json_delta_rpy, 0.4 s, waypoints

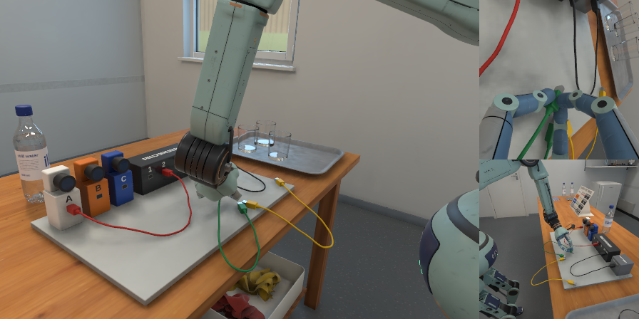R 503 -6 59, 36 -71 -60, -64 -66 40, 5, tips 0 -14 145, 4 3 141, -10 8 145. Base. Camera 95 548 389, 52 -78 -34, -82 -56 5

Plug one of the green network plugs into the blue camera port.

{"arm": {"position": {"x": 17.2, "y": 21.3, "z": 27.3}, "rotation": {"roll": 11.9, "pitch": -7.8, "yaw": 4.9}, "grip": 0.00, "thumb": {"thumb_x": 0.0, "thumb_y": 16.0, "thumb_z": -9.0}, "index": {"index_x": -9.0, "index_y": -6.0, "index_z": -6.0}, "middle": {"middle_x": 19.0, "middle_y": -17.0, "middle_z": -15.0}}}
